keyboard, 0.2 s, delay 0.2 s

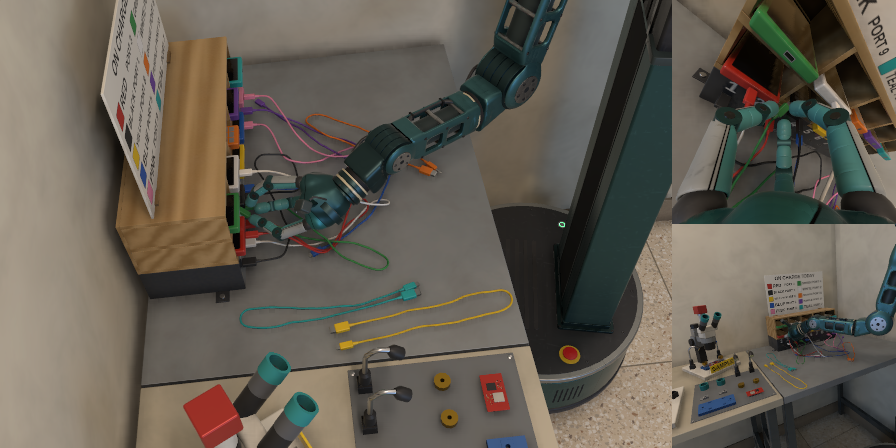R -190 953 795, -95 30 11, 3 -27 96, 17, tips 0 -17 152, 14 8 153, -15 9 153. Base. Camera 1058, -5 78 62, 100 6 0

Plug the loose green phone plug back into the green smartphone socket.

> x1
